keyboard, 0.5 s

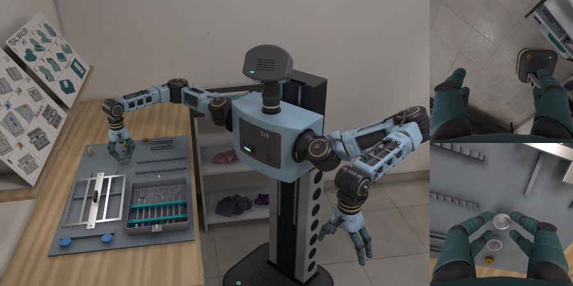R -450 928 1493, 0 100 0, -93 0 -36, 29, tips 19 -22 131, 19 23 131, -19 22 131, -19 -23 131. L 306 869 854, 0 100 0, -68 0 73, 112, tips 19 66 131, 19 -66 131, -19 -66 131, -19 66 131. Base. Camera 980, -3 51 86, 100 6 0

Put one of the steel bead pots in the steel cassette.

R> f5 x1
